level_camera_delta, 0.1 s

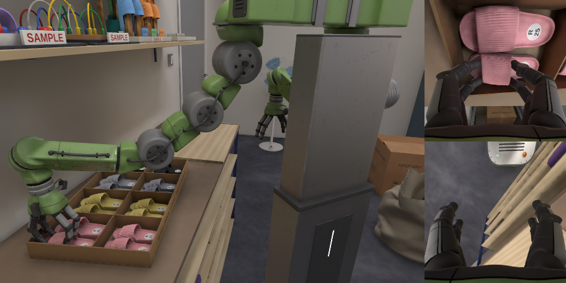R 283 412 1193, 0 100 0, -92 0 -40, 126, tips 18 -74 147, 18 74 147, -18 74 147, -18 -74 147. L -423 530 625, 11 99 -1, 99 -11 -10, 48, tips 18 33 146, 18 -32 146, -18 -32 146, -18 31 146. Base. Camera 575, 0 36 93, 100 -1 0

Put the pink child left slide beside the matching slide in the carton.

R500500500500500500500 L500502500500500500485t500497500i500503499m500504500r500498499 B500500500
